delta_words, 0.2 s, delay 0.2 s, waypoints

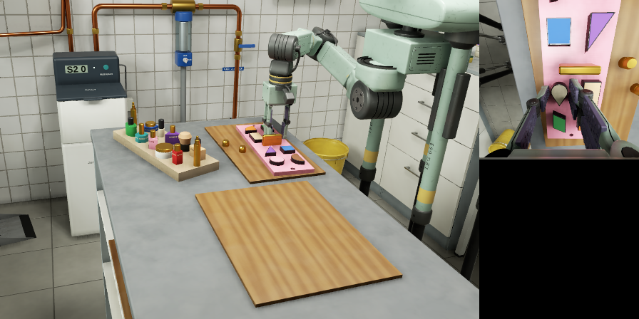R 131 507 1320, 0 100 0, -96 0 -28, 35. Base. Camera 545, 2 41 91, 100 -5 0

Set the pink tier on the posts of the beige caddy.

R left 4 up 55 near 10 cw 4 B499500500
